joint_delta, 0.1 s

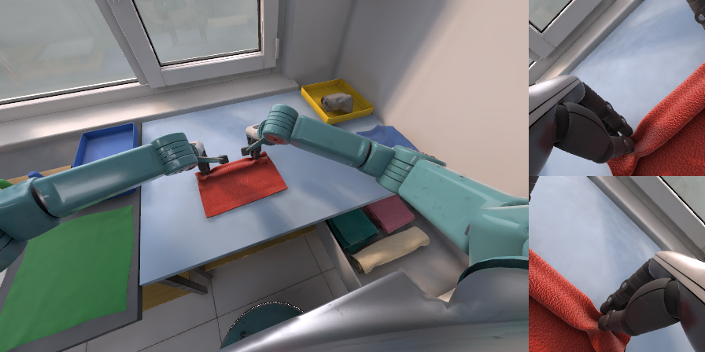R joints 62 33 -57 101 28 -75 53, 611 -142 738, 3 5 -100, 100 6 3, 0, tips 15 36 126, 22 49 125, 4 50 127. L joints 87 19 -91 92 35 -72 81, 603 22 737, 2 -5 -100, -100 5 -2, 0, tips 15 -37 125, 22 -52 126, 5 -50 125. Torso joints 164. Base. Head -20 54. Camera 202 -25 1205, 55 -20 -81, -34 -94 0

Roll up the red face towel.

R456530498573392536551500t502524492i498490496m501491495 L488520476574379478576500t502482494i498511496m500505497 B500500500
